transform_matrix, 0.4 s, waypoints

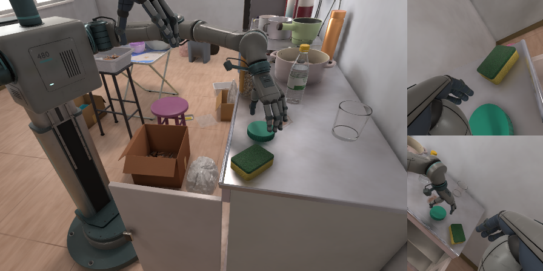R 560 0 1187, 0 0 -100, 90 45 0, 93, tips 15 -10 122, 21 103 119, 4 105 123, -13 105 119, -28 101 98. L 737 237 916, 0 1 -100, -81 58 0, 93, tips 15 2 122, 21 -104 117, 4 -107 121, -13 -108 118, -28 -104 97. Camera 940 -356 1317, -46 65 -60, 83 56 -3
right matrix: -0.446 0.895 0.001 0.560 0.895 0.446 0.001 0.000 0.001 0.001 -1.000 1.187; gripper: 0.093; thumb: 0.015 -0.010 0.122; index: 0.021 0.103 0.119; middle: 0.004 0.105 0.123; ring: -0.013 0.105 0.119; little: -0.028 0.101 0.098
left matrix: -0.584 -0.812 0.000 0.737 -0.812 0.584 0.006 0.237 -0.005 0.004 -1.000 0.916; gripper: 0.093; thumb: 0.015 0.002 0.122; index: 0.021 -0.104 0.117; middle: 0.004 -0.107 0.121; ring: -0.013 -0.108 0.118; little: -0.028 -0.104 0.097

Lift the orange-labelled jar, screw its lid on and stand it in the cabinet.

right matrix: -0.445 0.895 0.001 0.560 0.895 0.445 0.001 0.000 0.001 0.001 -1.000 1.187
left matrix: -0.584 -0.812 0.001 0.737 -0.812 0.584 0.006 0.238 -0.005 0.003 -1.000 0.887; thumb: 0.015 0.013 0.120; index: 0.021 -0.106 0.118
